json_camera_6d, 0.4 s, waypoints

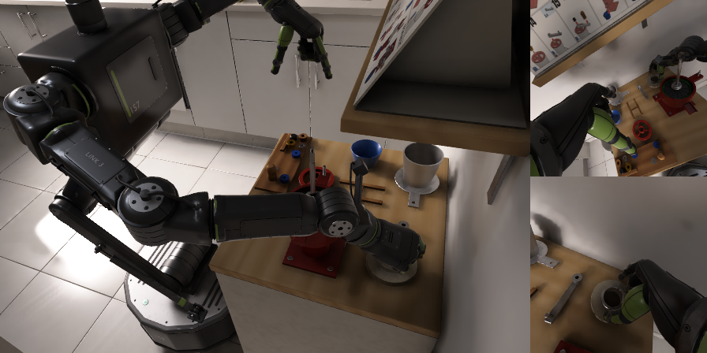R 259 148 730, 23 44 87, 93 18 -33, 49, tips 15 3 124, 15 90 125, 6 44 75, -10 40 66, -21 39 60. L 77 -222 764, 3 84 55, -93 -18 33, 72, tips 15 12 123, 15 -106 123, 6 -43 74, -10 -40 66, -21 -39 59. Base. Camera 686, -10 -73 -68
{"right": {"position": [0.259, 0.148, 0.730], "rotation": [0.299, -0.882, 0.366, 0.927, 0.177, -0.329], "gripper": 0.049, "thumb": [0.015, 0.003, 0.124], "index": [0.015, 0.090, 0.125], "middle": [0.006, 0.044, 0.075], "ring": [-0.010, 0.040, 0.066], "little": [-0.021, 0.039, 0.060]}, "left": {"position": [0.077, -0.222, 0.764], "rotation": [-0.377, 0.518, -0.768, -0.926, -0.180, 0.333], "gripper": 0.072, "thumb": [0.015, 0.012, 0.123], "index": [0.015, -0.106, 0.123], "middle": [0.006, -0.043, 0.074], "ring": [-0.010, -0.040, 0.066], "little": [-0.021, -0.039, 0.059]}, "base": [0.000, 0.000, 0.000]}

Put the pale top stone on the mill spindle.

{"right": {"position": [0.265, 0.169, 0.746], "rotation": [0.293, -0.888, 0.354, 0.926, 0.172, -0.335], "gripper": 0.049, "thumb": [0.015, 0.003, 0.124], "index": [0.016, 0.090, 0.125], "middle": [0.006, 0.044, 0.075], "ring": [-0.010, 0.040, 0.067], "little": [-0.021, 0.039, 0.060]}, "left": {"position": [0.077, -0.222, 0.764], "rotation": [-0.377, 0.518, -0.768, -0.926, -0.180, 0.333], "gripper": 0.072, "thumb": [0.015, 0.013, 0.123], "index": [0.015, -0.107, 0.123], "middle": [0.006, -0.044, 0.073], "ring": [-0.010, -0.040, 0.065], "little": [-0.021, -0.039, 0.059]}, "base": [0.000, 0.000, 0.000]}
